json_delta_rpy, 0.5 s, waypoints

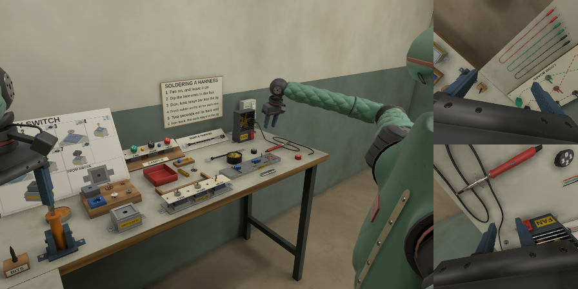R 499 -833 99, 17 -15 -97, 69 73 1, 39. L 753 311 263, 0 0 -100, 0 100 0, 110. Base. Camera 324 563 535, 30 -88 -37, -95 -31 -1

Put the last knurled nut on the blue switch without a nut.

{"right": {"position": {"x": 25.1, "y": -107.6, "z": 0.0}, "rotation": {"roll": -0.4, "pitch": -0.2, "yaw": 0.2}}, "left": {"position": {"x": 0.0, "y": 0.2, "z": -0.1}, "rotation": {"roll": -0.1, "pitch": 0.0, "yaw": 0.0}}, "base": {"forward": -0.1, "left": -0.1, "turn_left": 0.0}}
